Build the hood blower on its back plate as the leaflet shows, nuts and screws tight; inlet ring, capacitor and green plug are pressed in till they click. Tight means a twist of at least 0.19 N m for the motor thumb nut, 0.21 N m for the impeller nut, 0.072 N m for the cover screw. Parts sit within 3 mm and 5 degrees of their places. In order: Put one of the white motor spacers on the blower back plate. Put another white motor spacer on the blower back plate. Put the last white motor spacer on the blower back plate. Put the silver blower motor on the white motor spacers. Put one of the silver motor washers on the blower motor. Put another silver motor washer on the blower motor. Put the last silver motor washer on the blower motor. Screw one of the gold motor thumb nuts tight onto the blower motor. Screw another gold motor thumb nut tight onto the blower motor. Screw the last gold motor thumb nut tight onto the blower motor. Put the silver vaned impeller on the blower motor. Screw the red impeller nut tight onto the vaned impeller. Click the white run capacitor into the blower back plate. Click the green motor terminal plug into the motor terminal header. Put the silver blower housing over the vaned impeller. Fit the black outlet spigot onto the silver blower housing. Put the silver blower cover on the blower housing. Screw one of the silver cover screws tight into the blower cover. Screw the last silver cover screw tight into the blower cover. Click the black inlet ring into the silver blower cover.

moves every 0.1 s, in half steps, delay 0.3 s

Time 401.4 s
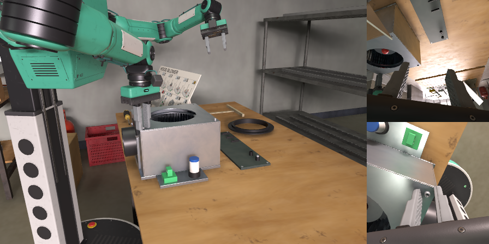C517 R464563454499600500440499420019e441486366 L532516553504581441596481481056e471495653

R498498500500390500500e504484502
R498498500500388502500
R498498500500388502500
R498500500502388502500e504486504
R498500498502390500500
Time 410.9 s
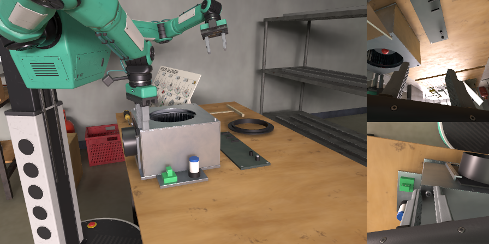C517 R464564454500600500436500577019e445470371 L532516553504581441596481481056e471495653

hold
hold
R496500500500500500481
hold
hold
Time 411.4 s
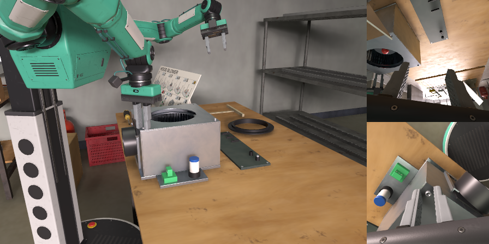C517 R464563454500600500411500546019e446468372 L532516553504581441596481481056e471495653

R498500498
R498500498500508500500
R498500498500546500500e500506500
R498500498500588498500
R498500498500608498500e498516498
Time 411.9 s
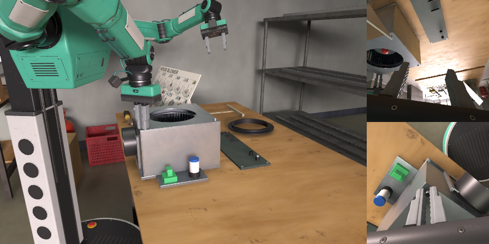C517 R464564454500600500411500546008e446468372 L532516553504581441596481481056e471495653

R498500498500610500500
R498500498500612500500e498512496
R498500498500612498500
R498500498498612498500
R498500498500612500500e498514498
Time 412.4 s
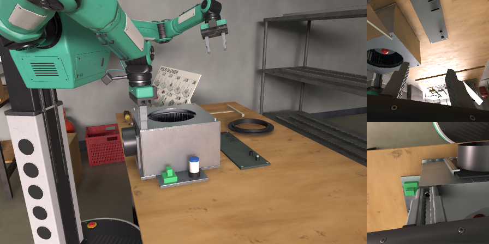C517 R464564454500600500474500597008e445471370 L532516553504581441596481481056e471495653

R498500498500610500500
R498500498500612498500
R498500498498612498500e498518496
R498500498500612498500
R498500498500612498500e496514496
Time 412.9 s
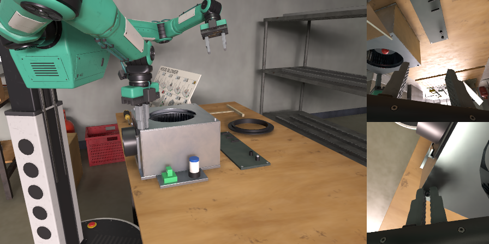C517 R464564454499600500569500573008e444475369 L532516553504581441596481481056e471495653

R498500498500612500500
R498500498498612500500e500512496
R498500498498612498500
R496500498498612498500e498510496
R496500498500612498500
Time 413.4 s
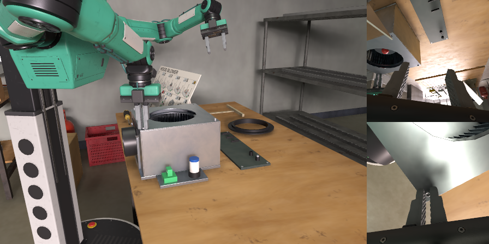C517 R464564454499600500598501479008e443479368 L532516553504581441596481481056e471495653

R496500498500610500500
R496500498500612500500e496514496
R496500498500612498500
R496500498498612498500e498510496
R496500498498612500500
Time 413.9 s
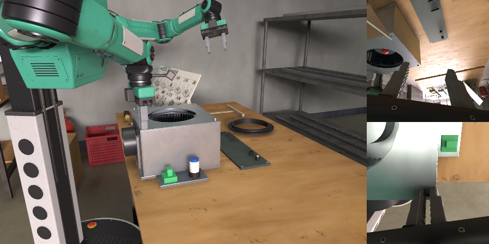C517 R464564454500600500533500406008e442483367 L532516553504581441596481481056e471495653

R496500498500612500500
R496500498500612500500e498514498
R496500498500612500500
R496500498500612500500
R496500498500604500500e498510500
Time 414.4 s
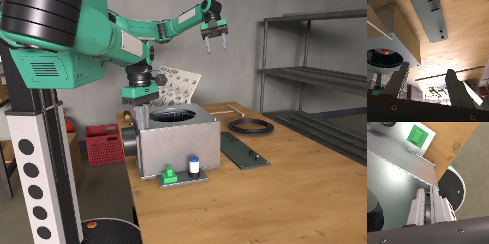C517 R464564454500600500437500423008e441487366 L532516553504581441596481481056e471495653

R496500498500566500500
hold
R496500498498504500500
hold
hold
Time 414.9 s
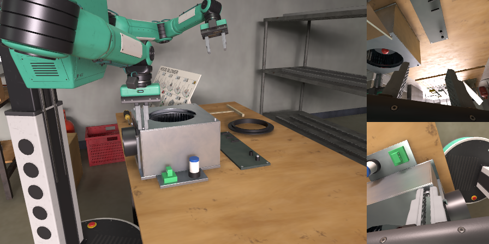C517 R464564454500600500400500492008e440490365 L532516553504581441596481481056e471495653

R496500498500498500511
hold
hold
hold
R500498500500492500500
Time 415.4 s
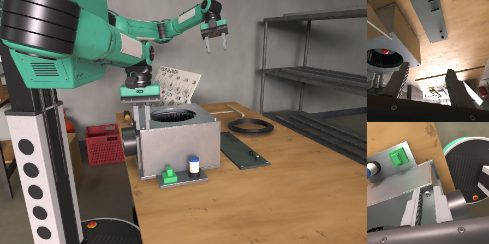C517 R464564454500600500400500493019e440490366 L532516553504581441596481481056e471495653

R500498500500454500500
R498500500500414500500
R498500500500392502500e508484503
R496498500500388502500
R496498500500388500500
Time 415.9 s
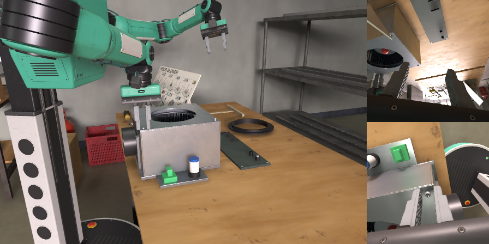C517 R464564454500600500404500471019e440489366 L532516553504581441596481481056e471495653

R498500500502388500500e502486502
R498500500500388502500
R498498500500388502500e508480505
R498498500500388500500
R498500500502388500500
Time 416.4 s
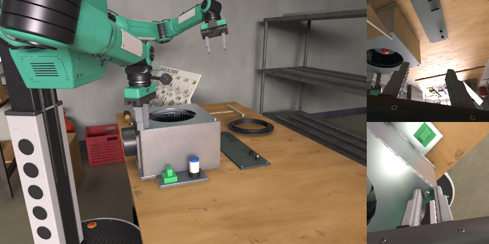C517 R464564454500600500475500403019e441486366 L532516553504581441596481481056e471495653

R498498500500388500500e504488502
R498498500500388500500
R498500500500388500500e506482504
R498500500500388502500
R498498498500388502500e506482506
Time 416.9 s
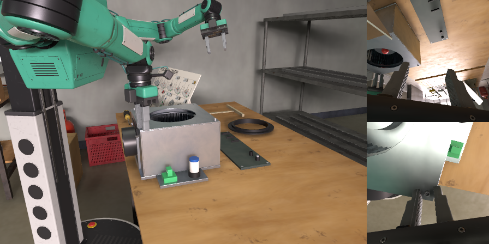C517 R464564454500600500570500429019e442482367 L532516553504581441596481481056e471495653

R498498498500388502500
R498498500502388500500e504484506
R496500500500388500500
R498498500500388500500
R498500500500388502500e506484504
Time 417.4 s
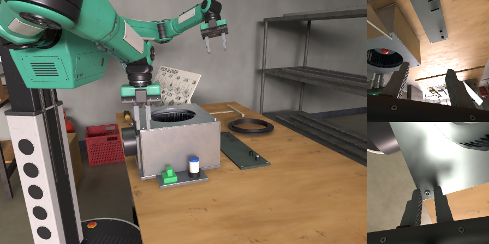C517 R464564454500600500597500522019e444478368 L532516553504581441596481481056e471495653

R498500500500388502500
R496498500500388502500
R496498500500388500500e505484508
R498498498500388500500
R498498498500388500500
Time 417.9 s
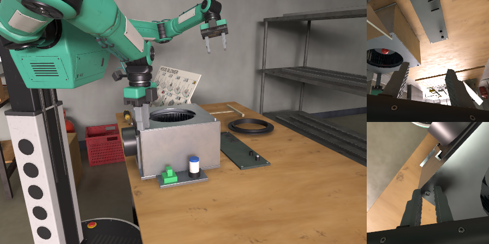C517 R464564454500600500531500595019e445474370 L532516553504581441596481481056e471495653

R498500500500388502500e506486506
R498500500500388502500
R500498500500396500500e507482511
R498498500500434500500
R498498500500474500500
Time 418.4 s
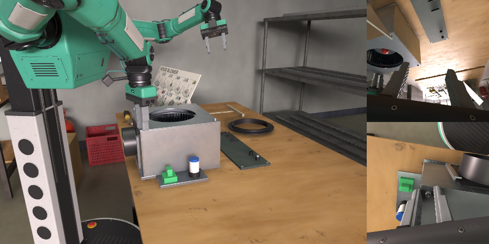C517 R464564454500600500435500576019e445470371 L532516553504581441596481481056e471495653

hold
hold
R498500498500500500481
hold
hold
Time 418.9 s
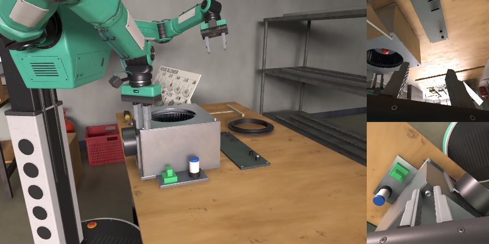C517 R464564454500600500411500545019e446468372 L532516553504581441596481481056e471495653

hold
R498500498500508498500
R498500498500546498500
R498500498500588500500
R498500498500608500500e498514496
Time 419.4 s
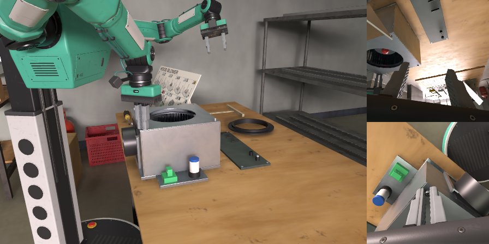C517 R464564454500600500411500546008e446468372 L532516553504581441596481481056e471495653

R498498498500612498500
R498498498498614498500
R498498498498614500500e500514498
R498498498500612500500
R498498498500612498500e494512494
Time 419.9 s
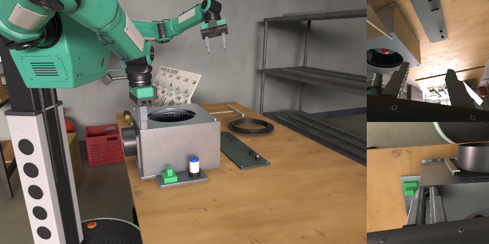C517 R464564454500600500473500596008e445471370 L532516553504581441596481481056e471495653

R498498498500612498500
R498498498500612498500
R498498498500614498500e496510496
R498498498498612498500
R498498498498612500500
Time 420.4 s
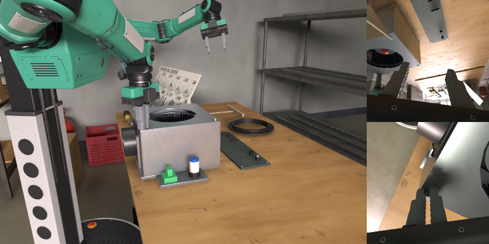C517 R464564454499600500568500573008e444475369 L532516553504581441596481481056e471495653

R498498498500612500500
R498498498500612498500e496510496
R498498498498612498500
R498498498498612498500
R496498498500612498500e494514496
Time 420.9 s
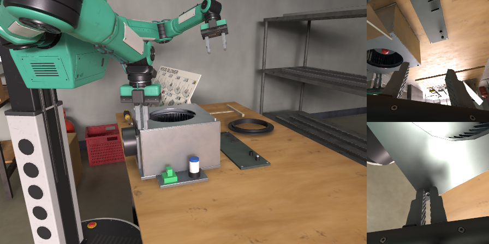C517 R464564454499600500598501479008e443479368 L532516553504581441596481481056e471495653

R496498498500612498500
R496498498500614500500
R498498498500614500500e498514500
R498498498498612500500
R498500498498612498500
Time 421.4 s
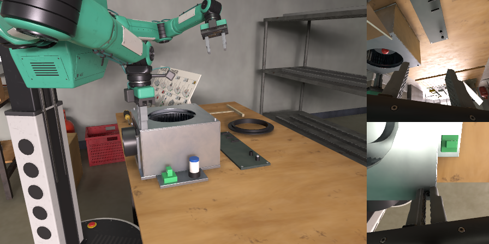C517 R464564454500600500533500406008e442483367 L532516553504581441596481481056e470495653

R498500498498614498500e498514498
R498500498500614500500
R498500498500606500500e498510498
R498500498500566500500
R496500498500526500500
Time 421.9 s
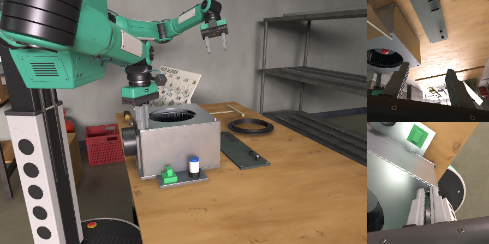C517 R464564454500600500436500423008e441487366 L532516553504581441596481481056e471495653

hold
hold
R496500498498542500500
R496500498498578500500
R496500500500562500500
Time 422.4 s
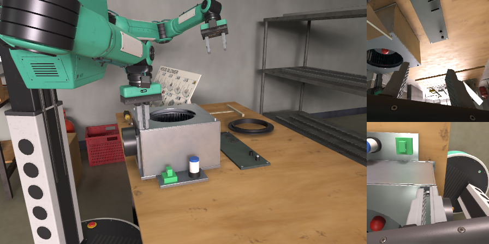C517 R464564454500600500411500454007e440488366 L532516553504581441596481481056e471496653

Re502498502
hold
hold
R496500500500500500512
hold
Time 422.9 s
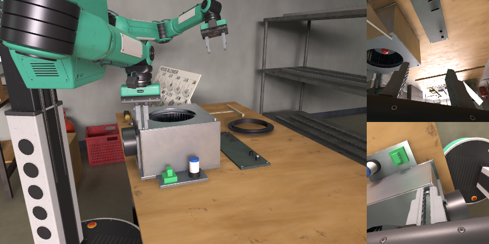C517 R464564454500600500400500491008e440490366 L532516553504581441596481481056e471495653

R498500498
hold
hold
hold
hold
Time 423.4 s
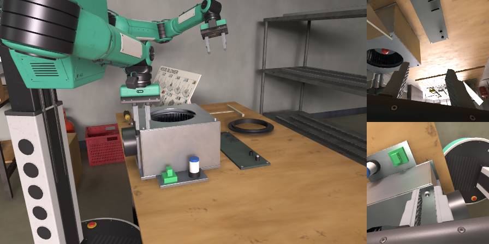C517 R464564454500600500400500491020e440490366 L532516553504581441596481481056e471495653

R498482500 L503494512
R500464502 L512488527498500502500
R516448505 L519482545
R537446509 L522480554496500502500
R571466515 L523480550
R595492521e552490536 L517486537498500502500
R607506524e559498544 L509492519
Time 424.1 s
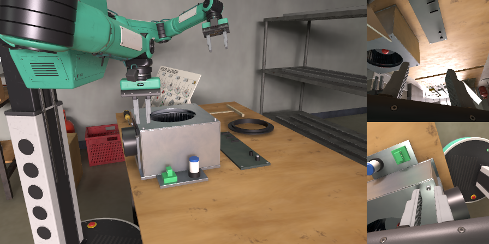C517 R465558454500600500400500491020e440487366 L535515558504580440597482481056e469495654

R609506524e559504550 Le500496500
R607506524e557506550
R607506522e554502552
R607508522
R607508522
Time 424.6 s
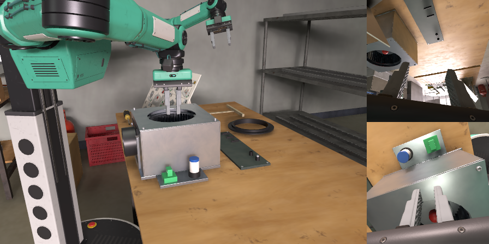C517 R490554460499600500400499491020e453484375 L539512567503579439597483482056e467494655

R609508524
R609506524
R607506522
R607506522
R607510522
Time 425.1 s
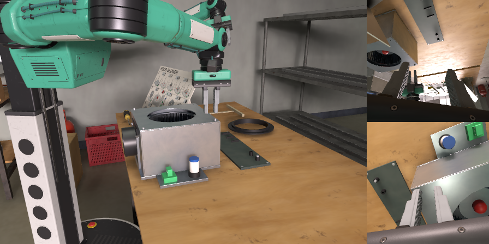C517 R519557466499600500400499491020e467486390 L539512567503579439597482482056e467494655

R605516521
R591540518
R569568513
R540594505
R514606499
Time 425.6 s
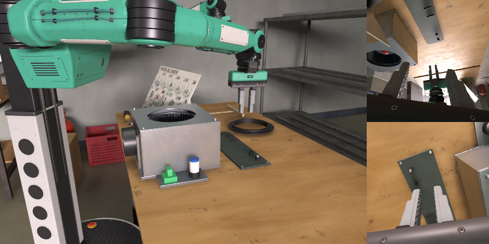C517 R548559473499600500400499491020e479490411 L539512567503579439597482482056e467494656

R500606498
R496596498
R496572498
R496550498
R496522498
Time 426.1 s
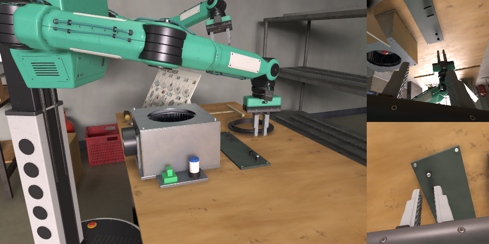C517 R558583475499600500400499491020e482504425 L539512566503579439597482482056e467494655

R496506498
hold
hold
R496510498
R494520498
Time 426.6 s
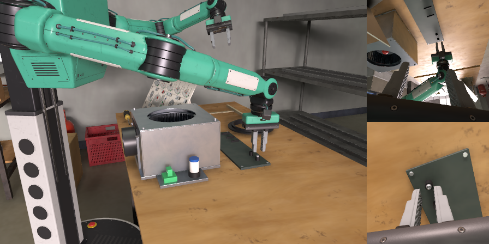C517 R558594475500600500400500491020e482510428 L539512567503579439597482482056e467494656

R494524498
R496516498
R496508498
R496502498
hold
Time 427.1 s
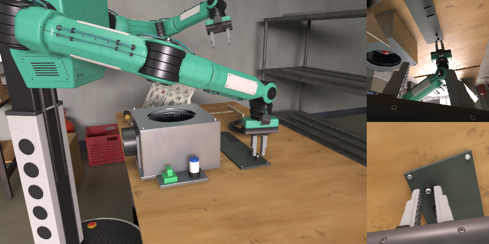C517 R558598475500600500400500491020e481512428 L539512567503579439597482482056e467494656

hold
R498498498500500500480
hold
hold
hold
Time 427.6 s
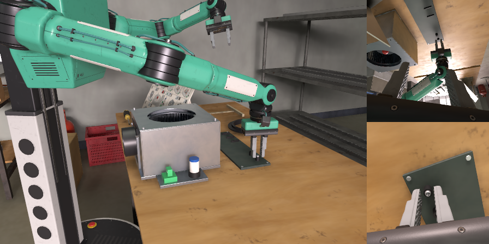C517 R557599474500600500400500491019e481513429 L539512567503579439597482482056e467494655

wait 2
R496488498
R496478500
R498468498
R494462502
R485448511502496500500
R472438522502490500500
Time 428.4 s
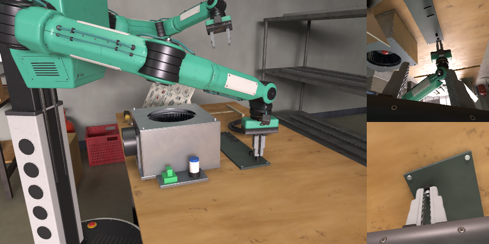C517 R557597474500600500400500491008e481512428 L539512567503579439597482482056e467494655

R453436541500480500500
R438440558500474500500e505460488
R429444567500470502500
R427444569500470502500
R425444569500470502500
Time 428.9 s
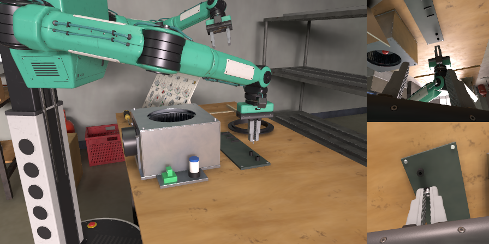C517 R552584479500600500401500483008e481504422 L539512566503579439597482482056e467494656

R425444567500468502500
R425446567502468502500
R427444569502470500500
R427444569500470500500
R427444569500470502500
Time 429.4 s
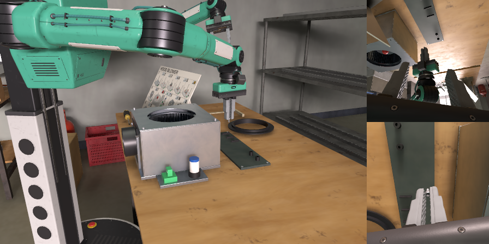C517 R534570497500600499410500457008e482494421 L539512567503579439597482482056e467494655

R427446567500470502500
R429450565500470500500
R438474556500474500500
R453500543500480500500
R472524524502488502500
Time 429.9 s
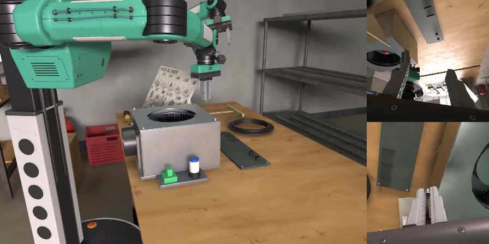C517 R515556515500600500425500434008e484487428 L539512567503579439597482482056e467494655

R489532507
R498522498
hold
R496498498
hold
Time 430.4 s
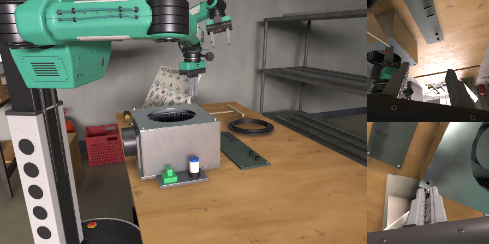C517 R505556525499600500436500423008e486488434 L539512567503579439597482482056e467494655

R498500498
R498504498
R498510498
R498512500500500498500
R498512500
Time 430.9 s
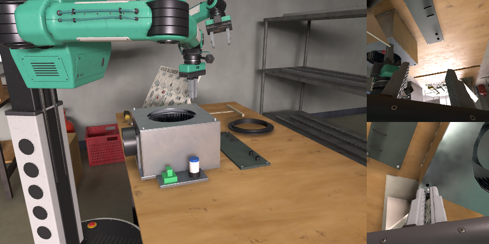C517 R505557525499600500436500423008e486488434 L539512567503579439597482482056e467494655

R496510498
R496508498
R498508498
R498508498
hold
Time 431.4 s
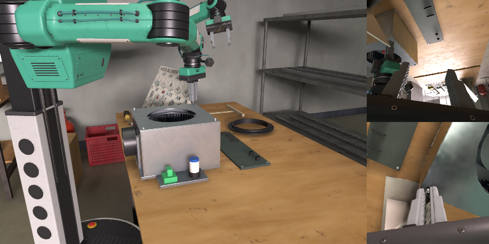C517 R505561525500600500436500423008e486490434 L539512567503579439597482482056e467494655

hold
hold
R496504500
R496508500
hold
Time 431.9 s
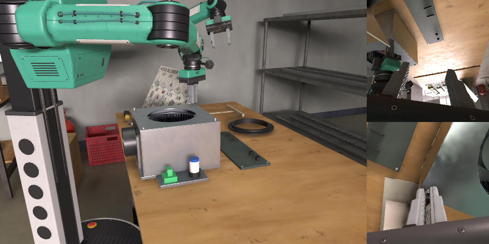C517 R505562525500600500436500423008e486491434 L539512567503579439597482482056e467494655

hold
hold
R496502500500508500500
R496502500500542500500
R496502500500578500500
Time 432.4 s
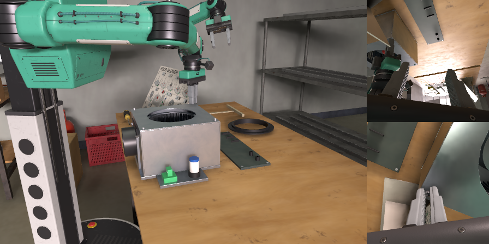C517 R505563525500600500436500423008e486491435 L539512566503579439597482482056e467494655

R496502500500596500500
R496502500500594500500e500504502
R496502500502562500500
hold
hold
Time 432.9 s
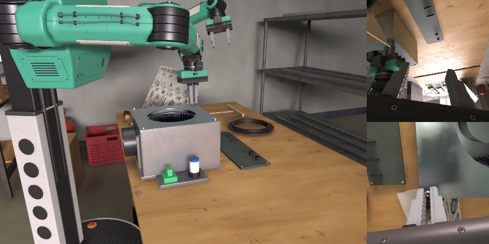C517 R505563525500600500405500468008e486492435 L539512567503579439597482482056e467494655

R496502500500500500500
R496502500500500500511
hold
hold
hold
R498496498500494500500
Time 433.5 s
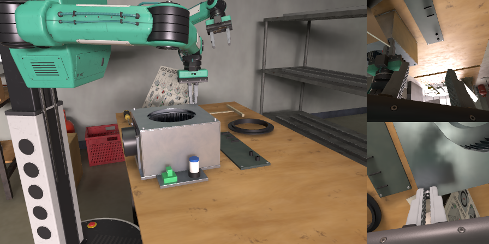C517 R505563525500600500401500486008e486492435 L539512567503579439597482482056e467493655

R496496498500456500500
R498498498500414500500
R498498498500392500500
R498498498500388502500
R498498498500386502500
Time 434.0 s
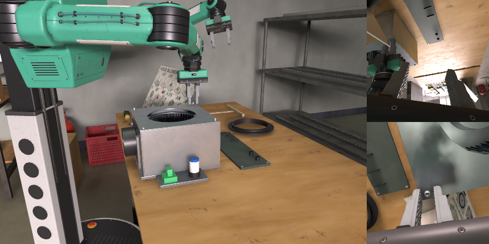C517 R504563525500600500404500474019e486492435 L539512567503579439597482482056e467493655

R498498498500388500500
R496498498502388500500
R496498500502388500500
R498498500500388500500
R498498500500388500500
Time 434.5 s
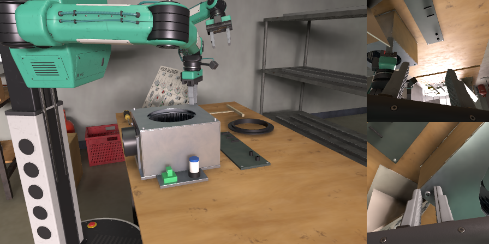C517 R504563525500600500471500404019e486491435 L539512567503579439597482482056e467493655

R498498498500388502500
R498498498500388502500
R498498498500390500500
R496500498500390500500
R496500498500388502500
